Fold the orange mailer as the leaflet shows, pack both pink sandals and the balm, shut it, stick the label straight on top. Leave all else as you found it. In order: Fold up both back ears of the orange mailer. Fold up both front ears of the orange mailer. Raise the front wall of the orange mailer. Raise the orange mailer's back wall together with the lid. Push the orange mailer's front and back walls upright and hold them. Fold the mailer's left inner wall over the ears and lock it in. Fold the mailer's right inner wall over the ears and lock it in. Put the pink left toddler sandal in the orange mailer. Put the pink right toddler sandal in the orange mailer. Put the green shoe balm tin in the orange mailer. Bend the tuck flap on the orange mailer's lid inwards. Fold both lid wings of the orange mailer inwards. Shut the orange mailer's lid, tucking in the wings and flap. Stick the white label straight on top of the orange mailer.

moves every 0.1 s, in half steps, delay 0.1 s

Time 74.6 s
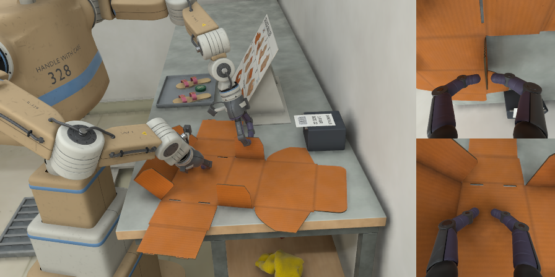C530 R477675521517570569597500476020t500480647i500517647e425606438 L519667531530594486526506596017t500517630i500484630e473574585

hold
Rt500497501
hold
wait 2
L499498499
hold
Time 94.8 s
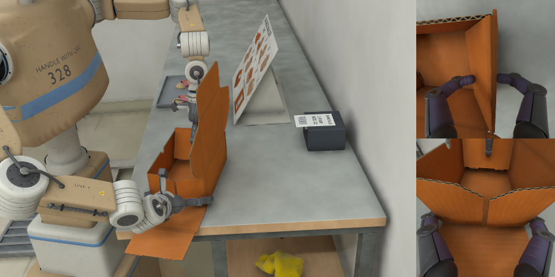C530 R467675486522547586597499476126t500414638i500582640e404610414 L480669535495599485525516595033t500525629i500476629e474576593

Ri500481507 L499530504t500496499i500505500
L499524501t500496499i500506499
L497522503t500495499i500506499
L497520503i500507499
L497518500t500494499i500508498
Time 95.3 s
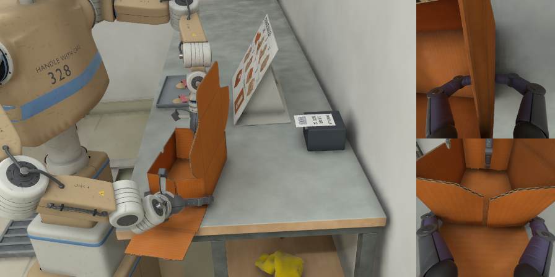C530 R467675486522547586597498476126t500414638i500582639e404610414 L480677535496599485526515595027t500522628i500479629e474581592

L497520497
L494524494t500496500i500505499
L494524492t500497500i500502500
L494526492t500498500i500500501
Rt500512506i500482508 Lt500499500i500499501
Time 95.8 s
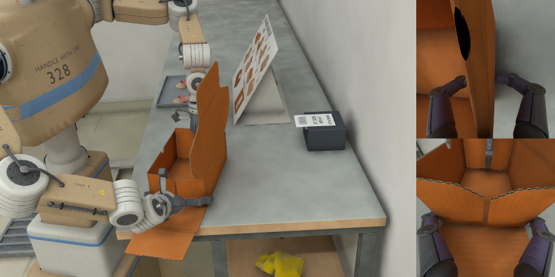C530 R467675486522547586597499476126t500414638i500583639e404610414 L480677535497599485526515595024t500523629i500482629e473582592

L493526493i500498501
Li500498501
Lt500498501i500498501
Li500498500
Rt500515506i500476508 Lt500497500i500500499
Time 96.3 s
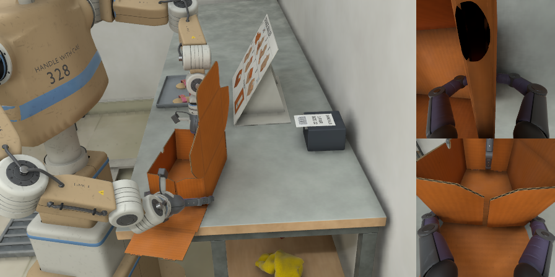C530 R467675486522547586597499476126t500414638i500584639e404610414 L480678534497599485526515595029t500525630i500479630e473582591

Rt500526509i500458510 L496514502503500503500t500490496i500510495
Rt500529510i500454510 L496504507504500501500t500485493i500519490
Rt500530510i500453509 L496498507506500500500t500485493
L494492503506500500500t500485493i500513495
L496490499507500498500t500485493i500507499
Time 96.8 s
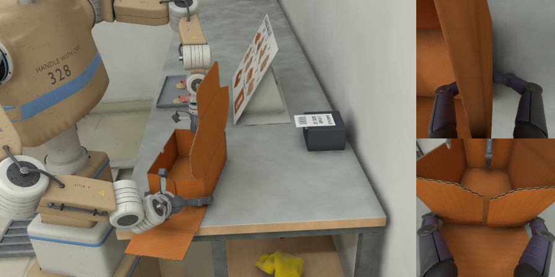C530 R467675486522547586597499476126t500414638i500581640e404610414 L481678536497599489525512596007t500517628i500494623e473582591

L496492499507500498500t500484492i500507499
L496494499507500498500t500483491i500510497
L496496499507502498500t500483490i500514495
L496496499507502498500t500482488i500516493
L497496500507500498500t500481487i500517491
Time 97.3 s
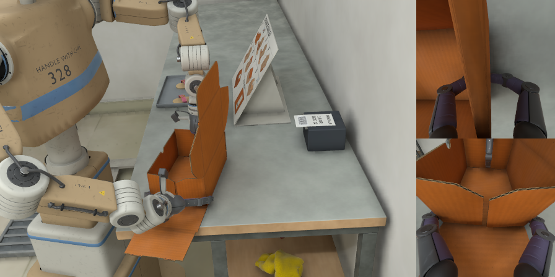C530 R467675485522547586597499476126t500414638i500581640e404610414 L481677537498600495526505596005t500514631i500492626e473581587

L497498500t500481486i500518490
L497500500i500519489
L497506500501500499500t500481485
L497514500
L497518500t500480484i500521488
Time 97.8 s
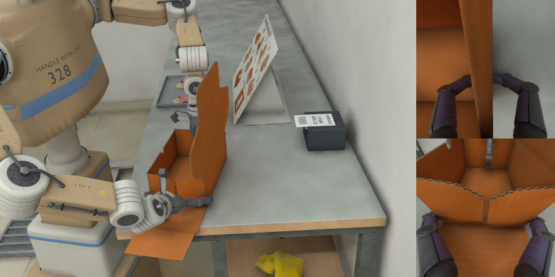C530 R467675485522547586597499476126t500414638i500582640e404610414 L481677537499600498526502597005t500513630i500492626e472581584

Rt500529510i500457510 L497522500t500481486i500522485
Rt500527510i500460510 L496524499
Rt500525509i500462510 L496524499
Rt500524509i500464510 L497524500
Rt500522509i500467510
Rt500521508
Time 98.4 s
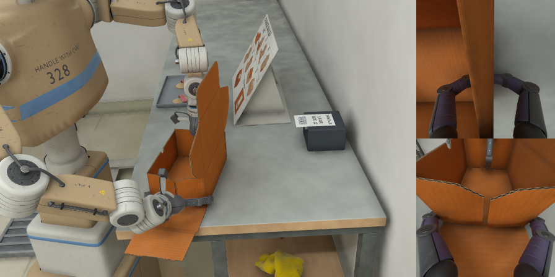C530 R467675485521547586597499476126t500415638i500583639e405610414 L481678537500600498525502597005t500513629i500492626e472581584

Rt500529510i500457510
Rt500528510i500458510 Lt500481488i500521487
Rt500520508i500469509 Lt500485491i500517492
Rt500513506i500481508 Lt500488494i500512496
Rt500509504i500487506 Lt500491496i500508498
Rt500507504i500490505 Lt500492497i500506499
Rt500505503i500492504 Lt500493497i500505499
Rt500504503i500494504 Lt500494498i500504499
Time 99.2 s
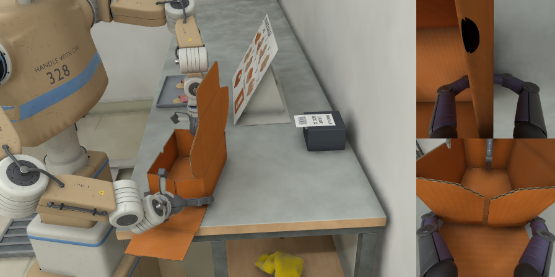C530 R467675485522547586597498476126t500414638i500584639e404610414 L481678537500600498526502597005t500513629i500492627e472581584

Rt500504502i500495503 Li500503499
Rt500504502i500495503 Lt500495499i500502500
Rt500505503i500492504 Lt500494498i500504499
Rt500515506i500478508 L494514500t500488494i500512494
R499500501500500500500t500527510i500458511 L494504500t500482489i500520486e498496493
Rt500531510i500452510 L496498499t500481487i500523483
Rt500531510 L496494499t500480486i500524481
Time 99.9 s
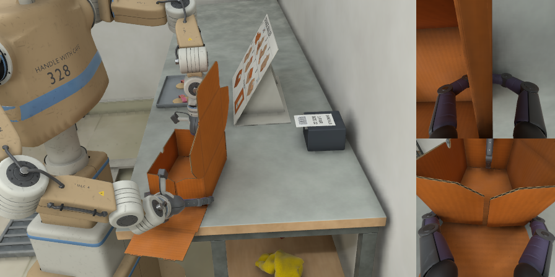C530 R467675485522547586597498476126t500415638i500583640e404610414 L481678537500600498526502597004t500512630i500492629e472581584

Ri500454509 L496492499
hold
Li500525480
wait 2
Rt500527510i500460510
Rt500525509i500464510 L496498499
Rt500522508i500468509 L496500499
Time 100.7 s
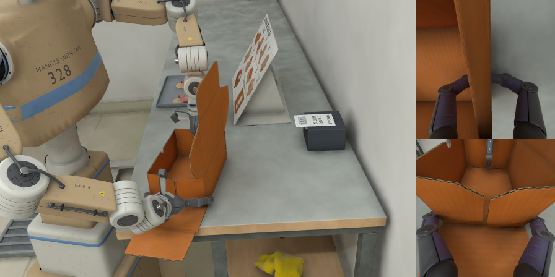C530 R467675485522547586597498476126t500414638i500582640e404610414 L481677537500600499525501597004t500512631i500492629e472580584

Rt500519508i500473509 L494506497
Rt500518507i500475508 L496510499
Rt500519508i500474509 L496516499
Rt500524509i500467510 L496520499
Rt500530510i500456510 L496522499
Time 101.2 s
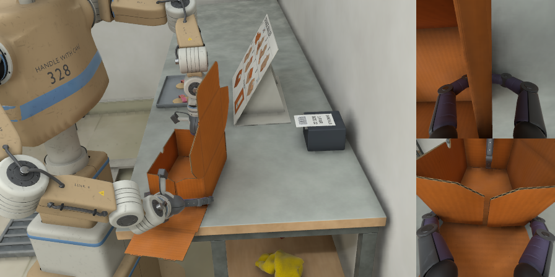C530 R467675485522547586597498476126t500415638i500583639e404610414 L481678537500600498525502597004t500512630i500491629e472580584

Rt500531510i500454510 L496524499
Ri500453510
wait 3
Rt500527509i500458510
Rt500520508i500468510 Lt500483489i500521486
Rt500513505i500479508 Lt500486492i500516490
Rt500509505i500485507 Lt500489495i500512494
Rt500507504i500488506 Lt500491496i500509496
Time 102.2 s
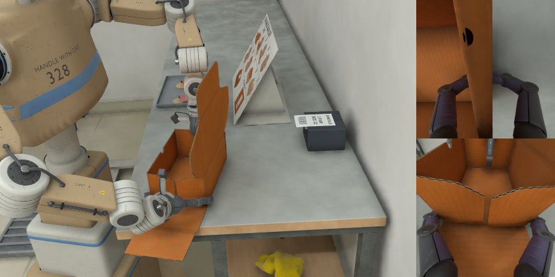C530 R466675485521547586597499477126t500415639i500583639e405610415 L481678537500600498525502597004t500512630i500492628e472581584

Rt500506503i500491505 Lt500492497i500507497
Rt500505502i500492504 Lt500493497i500506498
Rt500504502i500493503 Li500505498
Rt500506503i500490505 L494520497t500492497i500507497
Rt500516507i500474509 L494512497t500486493i500515491
Rt500529510i500454511 L494504497t500481487i500523483
Rt500531510i500452510 L494498497t500480486i500524481
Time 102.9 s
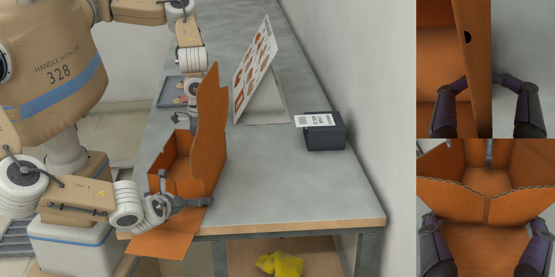C530 R467675485522547586597498476126t500414638i500583639e404610414 L481678537500600498526502597004t500512630i500491629e472581584

Rt500531510 L494492497i500525481
R497498503t500531510i500454509
Li500525480
Lt500480485
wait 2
Rt500527510i500459510
Rt500525509i500463510
Rt500523509i500466510 L496498499
Rt500519508i500472509 L496506499
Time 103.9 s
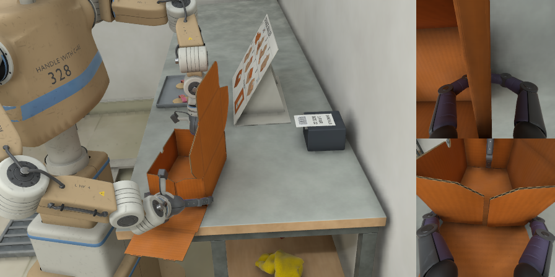C530 R467675485521547586597498477126t500414638i500582640e404610414 L481677537500600499525501597004t500512631i500492630e472580584

Rt500517507i500475509 L496512499
Rt500517507i500476508 L496516499
Rt500520508i500473509 L496520499
Rt500529510i500458510 L496522499
Rt500530510i500454510 L496524499
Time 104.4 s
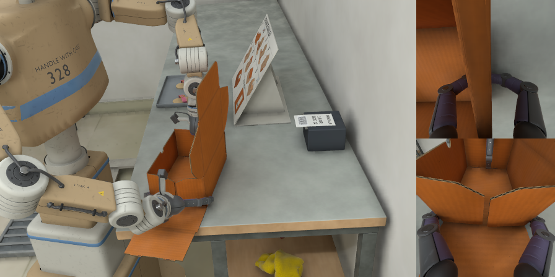C530 R466675485522547586597498476126t500415638i500583639e404610414 L481678537500600498525502597004t500512630i500491629e472581584

Rt500530510i500453510
hold
hold
hold
Rt500526509i500458510 Lt500481488i500523483
Rt500519507i500469509 L496522499t500485491i500519488
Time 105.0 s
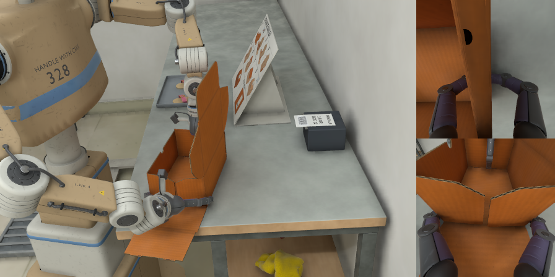C530 R466675485521547586597499477126t500415639i500583639e405610414 L481678537500600498525502597004t500512630i500491629e472581584

Rt500511505i500481508 Lt500488493i500514492
Rt500508504i500486506 Lt500490495i500511494
Rt500506503i500489505 Lt500491496i500509496
Rt500505503i500491505 Lt500493497i500507497
Rt500504503i500493504 Li500506498
Rt500504502i500494503 Lt500494497i500505498
Ri500494503 L496522499t500494498
L494524500
Ri500493504 L494526500
L493528502
L493530502
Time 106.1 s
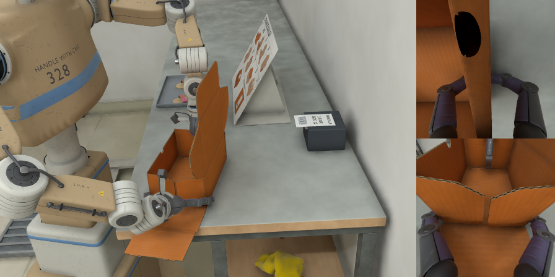C530 R466675485522547586597498476126t500414638i500586639e404610414 L481678537500600498526502597004t500512630i500491629e472581584

hold
hold
R500490494t500502501i500496502 L493520502t500492496i500508496
R498480484t500501500i500500501 L494514503t500491495i500509495
R495468473500502503500t500498498i500503498
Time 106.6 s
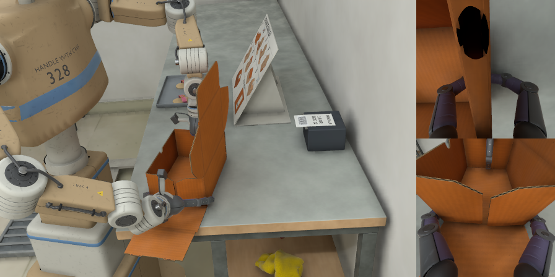C530 R466675484522547586597498476126t500413637i500585639e404610414 L481678537500600498526502597004t500512630i500491629e472581584

R493462466t500496497i500506496 L493514502i500510495
R494464469501502501500t500488491i500514492
R494474478t500488491i500514491
R495486490t500491493
hold
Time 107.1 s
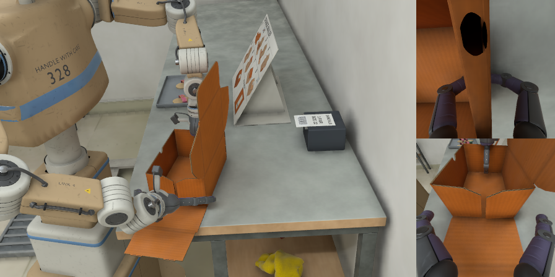C530 R465667477523547585597500474126t500401629i500599631e400605408 L481678537500600498526502597004t500512630i500491629e472581584

hold
Rt500499499i500501499
hold
hold
R500498503
hold
R499498504
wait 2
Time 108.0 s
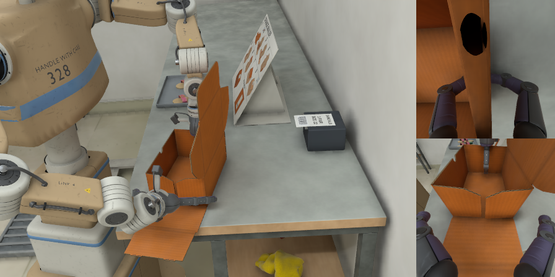C530 R465667477523546586597500475126t500399626i500601629e400605408 L481678537500600498526502597004t500512630i500491629e472581584

hold
Rt500501501i500500501
Rt500507507i500493506
Rt500516514i500483513
Rt500523516i500476515
Rt500520513i500479512
Rt500512507
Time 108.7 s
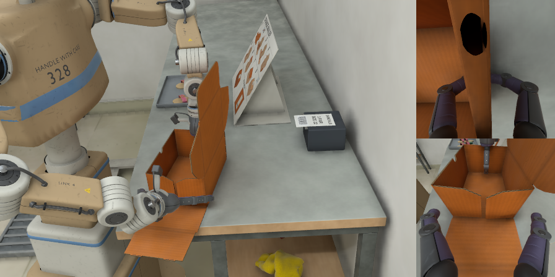C530 R465667477523546586597500474126t500414639i500588640e400605408 L481678537500600498526502597004t500512630i500491629e472581584

hold
Ri500497501
hold
R496498496499500501500t500512500i500487500
R491496483497500500500
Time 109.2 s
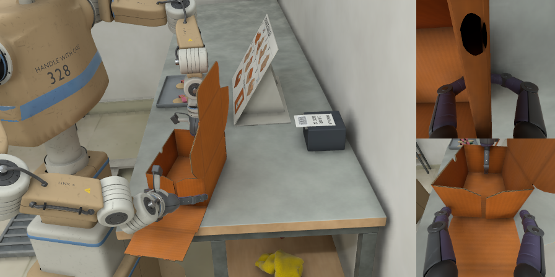C530 R465667477523546586597500474126t500426646i500574647e400605408 L481678537500600498526502597004t500512630i500491629e472581584

R485496469496500502500t500510499i500489499
R479494458496500502500t500507499i500489499
R476494453494500500500t500506500i500488500
R475494448493500502500t500506500i500487500
R475494448493500502500t500506500i500487498
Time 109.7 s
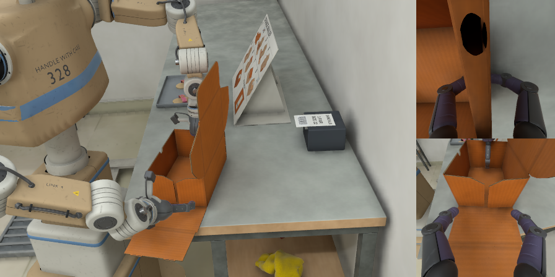C530 R461667468523550584597500474096t500442646i500555646e395602404 L481678537500600498526502597004t500512630i500491629e472581584

R475494451494500503500t500507500i500487493
R475496451496500502500t500508500i500487487
R476496450494500500500t500508500i500488487
R475494448493500502500t500508496i500496493
R476492450494500503500t500508493i500497496
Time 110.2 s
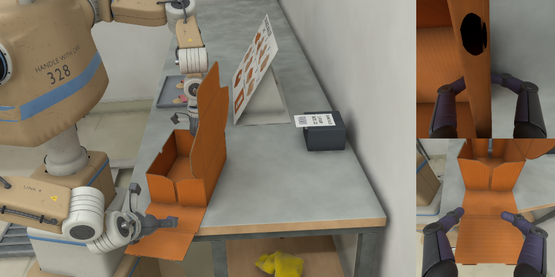C530 R454666453522554581596500474064t500453646i500533635e389597399 L481678537500600498526502597004t500512630i500491629e472581584

R475494451494500503500t500509490
R475496451493500502500t500511488i500501500
R477494451494498500500t500508497i500497498
R476494450494498503500t500498501i500499499
R478504457494500503500t500499498i500499499
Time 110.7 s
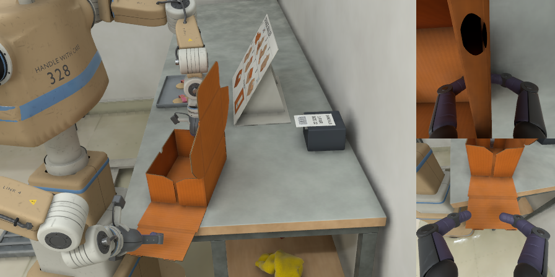C530 R448665439521559578597500474046t500468633i500531631e385592396 L481678537500600498526502597004t500512630i500491629e472581584

R481522465t500501494
R487532479497500500500t500502498i500497499
R496532493t500504500i500492498
R499522501t500500501i500500501
R499510504t500501498i500503501
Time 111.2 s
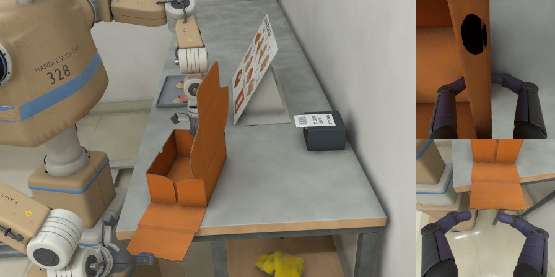C530 R444671430521561576597500474042t500468632i500527630e387592397 L481678537500600498526502597004t500512630i500491629e472581584

hold
hold
hold
hold
R500510506
R500526511
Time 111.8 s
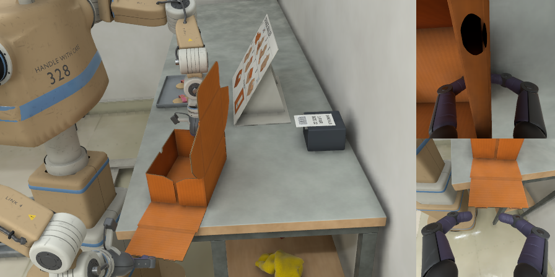C530 R444673431521562576597500474044t500469630i500530630e387593397 L481678537500600498526502597004t500512630i500491629e472581584

R501542520500498500500
R501548525e522526518
R507540539
R511522549
R513498556
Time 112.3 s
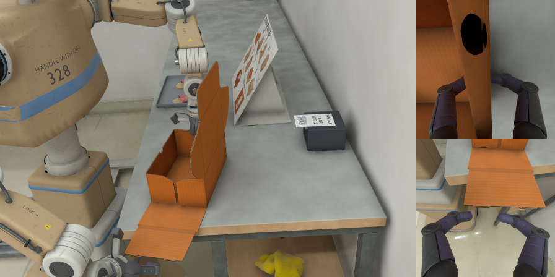C530 R445683436520561576597500475044t500469630i500530630e391599401 L481678537500600498526502597004t500512630i500491629e472581584

R514480558
R513468553
R510464551
R507462537i500501500
R505462521503498497500
